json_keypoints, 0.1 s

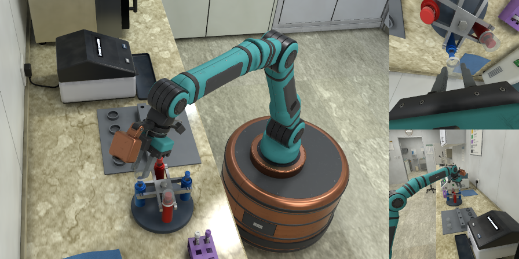R 828 457 192, 38 23 -90, -51 86 0, 31. Camera 1034 1313 1225, -27 -66 -70, -95 31 8
{"arm": {"points": [782.3, 429.5, 299.9, 841.0, 434.5, 192.2, 814.7, 478.6, 192.2]}}

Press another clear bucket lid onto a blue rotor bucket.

{"arm": {"points": [782.4, 428.6, 286.2, 833.0, 447.0, 178.5, 822.7, 464.2, 178.5]}}
